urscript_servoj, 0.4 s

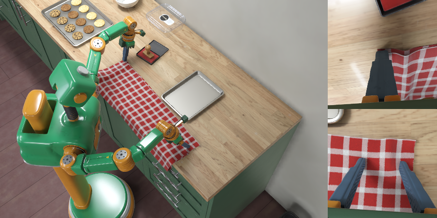R joints 104 3 -97 55 -80 67 15, 504 35 928, 33 28 -90, 61 -79 -2, 60. L joints 10 109 -24 53 -68 105 -4, 170 507 925, -20 -16 -97, 63 -78 0, 0. Torso joints 712. Camera 520 -808 2439, -6 55 -83, 100 8 -2
servoj([1.8096, 0.0564, -1.7013, 0.9593, -1.4011, 1.1705, 0.2548]) # right
rq_move(63) # right
servoj([0.1659, 1.8978, -0.4151, 0.9191, -1.1878, 1.8409, -0.0710]) # left
rq_move(255) # left
set_torso([0.712])

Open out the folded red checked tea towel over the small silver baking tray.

servoj([1.8071, 0.0425, -1.7085, 0.9370, -1.4069, 1.1748, 0.2530]) # right
servoj([0.1430, 1.8837, -0.4008, 0.9054, -1.1923, 1.8372, -0.0772]) # left
rq_move(254) # left
